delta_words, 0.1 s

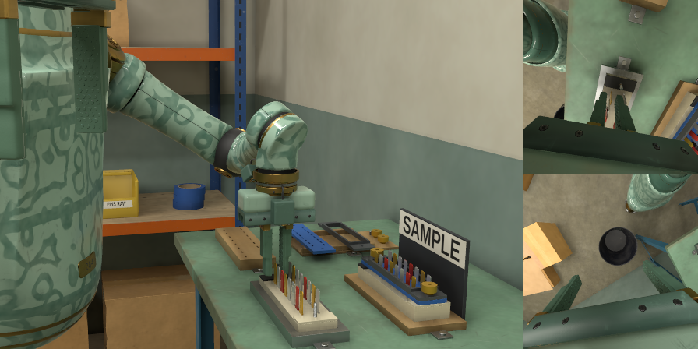R -130 47 418, 0 100 0, 14 0 99, 110. L 23 329 994, 0 100 0, 96 0 26, 16. Base. Camera 384, 0 18 98, 100 -1 0

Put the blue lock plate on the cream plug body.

R right 0 L up 11 away 2 B500500500
